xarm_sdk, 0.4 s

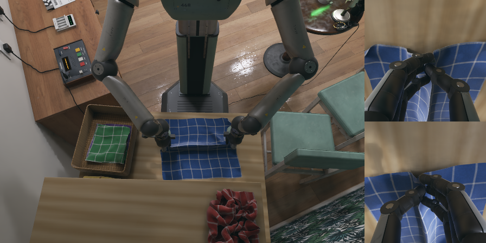R 505 -163 793, 0 0 -100, -100 -2 0, 0, tips 0 -9 145, 23 -1 145, 0 7 148, -23 -3 145. L 490 171 799, -1 0 -100, 100 1 -1, 0, tips 0 9 145, 23 5 144, 0 -7 149, -23 4 145. Base. Camera 874 -39 2008, -38 -3 -93, -1 100 -3
right.set_servo_cartesian([504.7, -163.3, 793.5, -179.8, -0.1, -88.9])
right.set_gripper_position(0)
right.move_thumb(0.0, -9.4, 145.0)
right.move_index(23.0, -0.7, 144.6)
right.move_middle(0.0, 7.4, 148.2)
right.move_ring(-23.0, -2.5, 145.4)
left.set_servo_cartesian([490.1, 170.8, 799.2, -179.6, -0.1, 90.3])
left.set_gripper_position(0)
left.move_thumb(0.0, 9.3, 145.5)
left.move_index(23.0, 4.8, 144.4)
left.move_middle(0.0, -6.8, 149.1)
left.move_ring(-23.0, 3.8, 144.5)
base.move(0.0, 0.0, 0.0)

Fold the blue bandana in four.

right.set_servo_cartesian([503.3, -163.1, 825.3, -178.9, -0.1, -89.6])
right.set_gripper_position(3)
right.move_thumb(0.0, 1.3, 140.3)
right.move_index(23.0, -1.3, 144.3)
right.move_middle(0.0, -3.0, 144.4)
right.move_ring(-23.0, -5.2, 144.4)
left.set_servo_cartesian([492.5, 171.5, 837.9, -180.6, -0.2, 89.1])
left.move_thumb(0.0, -2.7, 140.0)
left.move_index(23.0, 4.5, 144.0)
left.move_middle(0.0, 4.9, 144.5)
left.move_ring(-23.0, 4.9, 144.1)
